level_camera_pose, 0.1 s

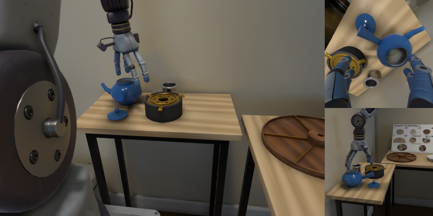R -120 237 748, 9 99 6, -57 0 82, 126, tips 18 -71 148, 18 74 147, -18 70 147, -18 -69 147. Camera 357, -2 45 89, 100 5 0
R470559437509599506443500582126t500500500i500500500m500500500r500500500

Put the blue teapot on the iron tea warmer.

R464560444502600503430499571126t500497499i500499500m500504500r500496500
